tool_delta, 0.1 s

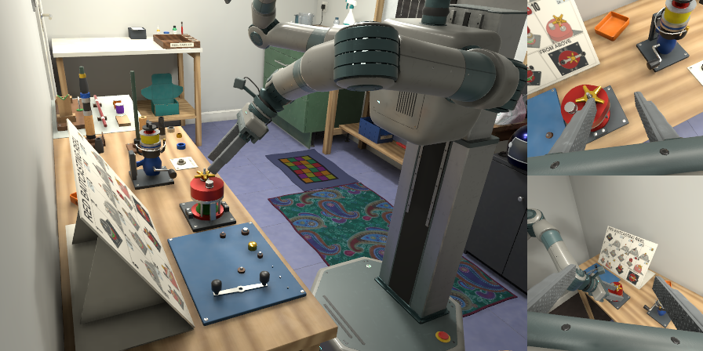R -32 78 1239, -28 42 -86, -90 20 39, 128. L -104 462 989, -64 77 -7, -11 0 99, 64. Base. Camera 575, 2 45 89, 100 -5 0

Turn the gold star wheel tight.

R500500500500500500500 L501485500500500500501 B500500500
